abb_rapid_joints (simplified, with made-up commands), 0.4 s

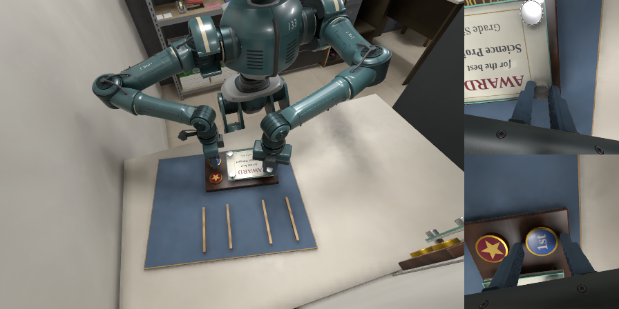R joints 73 78 -89 136 -104 82 156, 298 -284 52, -1 0 -100, -99 12 1, 51. L joints 93 -6 -104 77 -84 77 -128, 414 -113 67, 0 0 -100, 51 86 0, 20. Torso joints 357. Base. Camera 757 -296 685, -58 10 -81, 28 96 -8
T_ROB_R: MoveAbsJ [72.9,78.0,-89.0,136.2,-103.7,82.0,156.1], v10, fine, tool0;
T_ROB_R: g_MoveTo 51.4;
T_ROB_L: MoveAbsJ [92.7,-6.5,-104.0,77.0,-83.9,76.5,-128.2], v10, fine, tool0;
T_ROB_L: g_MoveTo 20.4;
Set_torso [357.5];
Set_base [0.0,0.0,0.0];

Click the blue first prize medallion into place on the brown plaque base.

T_ROB_R: MoveAbsJ [72.4,77.8,-89.4,136.0,-104.5,81.4,156.3], v10, fine, tool0;
T_ROB_R: g_MoveTo 52.8;
T_ROB_L: MoveAbsJ [92.6,-6.5,-104.1,76.9,-83.9,76.5,-128.4], v10, fine, tool0;
T_ROB_L: g_MoveTo 0.0;
